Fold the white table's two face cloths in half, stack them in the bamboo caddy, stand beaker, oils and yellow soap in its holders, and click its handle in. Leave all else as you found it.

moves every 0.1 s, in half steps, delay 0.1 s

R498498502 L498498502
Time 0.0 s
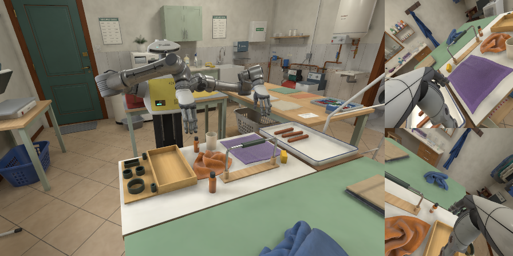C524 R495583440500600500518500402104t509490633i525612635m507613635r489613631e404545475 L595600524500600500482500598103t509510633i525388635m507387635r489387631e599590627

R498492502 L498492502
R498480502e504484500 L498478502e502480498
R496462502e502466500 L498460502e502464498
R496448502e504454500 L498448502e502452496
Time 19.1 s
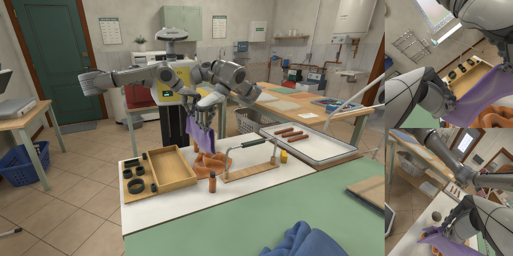C524 R494583473504600501594496534000t517539634i525554636m502552635r489550631e386542475 L506583432497600499594503534000t516464634i525449635m508448636r489449632e574569508

R443586479t506541478 L447584481t505460480
R455594481t506541478 L457596484t505460481
R453590483t506541478 L455592483t505460481
R445580483t506541478 L447582483t505460480
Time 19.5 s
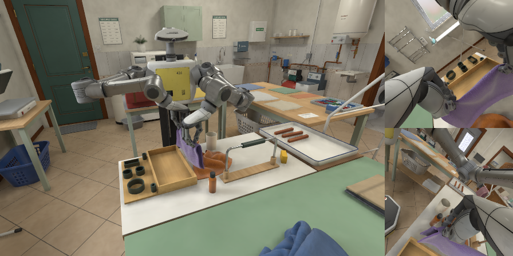C524 R482600468504600502594496534000t517539634i525554636m502552635r489550631e374551478 L494600427497600499594503534000t516464634i525449635m508448636r489449632e564576505

R437568480t506541478 L439568481t505460480
R433558478t506541478e459522522 L435560478t505460480
R433552476t506541478 L433552478t505460481
R435546476t506541478 L437548478t505460481
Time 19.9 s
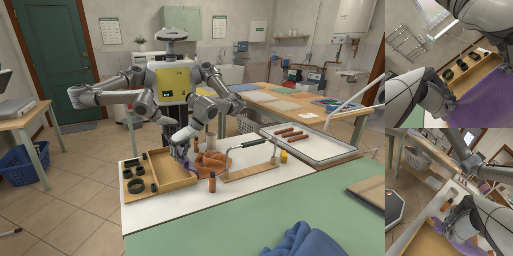C524 R469614464504600501594496534000t517539634i525554636m502552635r489550631e365559483 L481614422497600499594503534000t516464634i525449635m508448636r489449632e553582503

R439542481t506541478 L441542481t505460480
R445538483t506541478 L447538481t505460480
R457534486t506541478 L457534486t505460480
R469530488t506541478 L468532490t505460481
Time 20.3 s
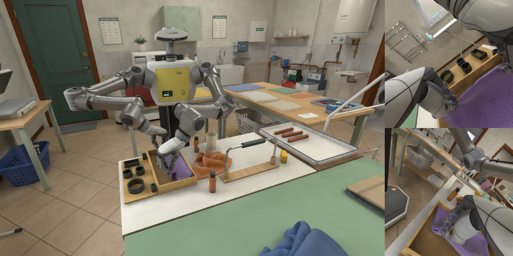C524 R456624459504600501594496534000t517539634i525554636m502552635r489550631e357562488 L468623418497600499594503534000t516464634i525449635m508448636r489449632e540583500

R480522495t506541478 L482522495t505460481
R492510500t506541478 L494510500t505460481
Rt506541478 Lt505460480
Rt506541478 Lt505460480
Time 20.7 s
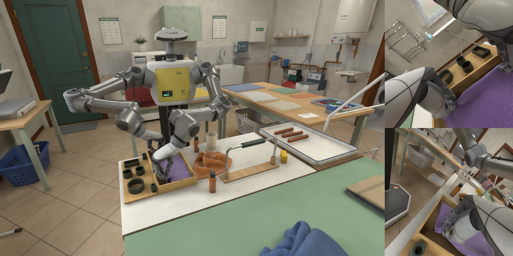C524 R453628458504600501594496534000t517539634i525554636m502552635r489550631e355564490 L465628416497600499594503534000t516464634i525449635m508448636r489449632e534584499

Rt506541478 Lt505460480
Rt506541478 Lt505460481
R502498502t506541478 Lt505460481
R506498502t506541478 L506498504t505460480
Rt506541478 Lt505460480
Rt506541478 Lt505460480
